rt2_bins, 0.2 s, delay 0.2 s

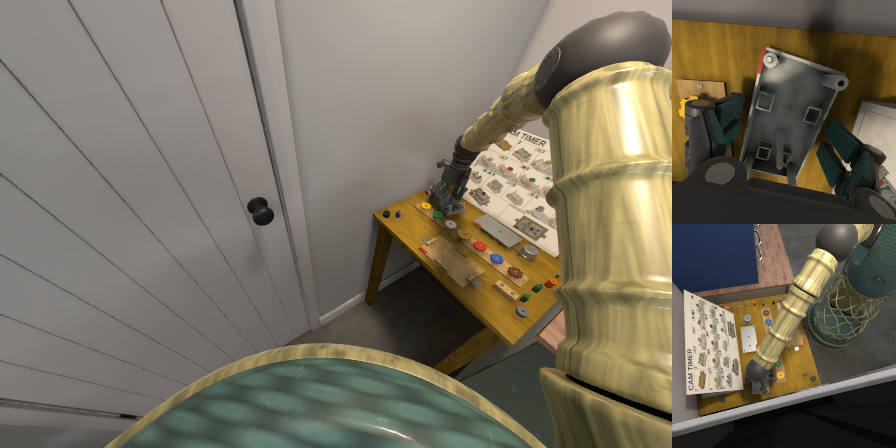R 919 -305 823, 0 0 -100, 48 -88 0, 100. Camera 130 13 1413, 69 12 -72, 17 -98 0

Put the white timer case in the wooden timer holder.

0 128 129 128 128 128 128 84
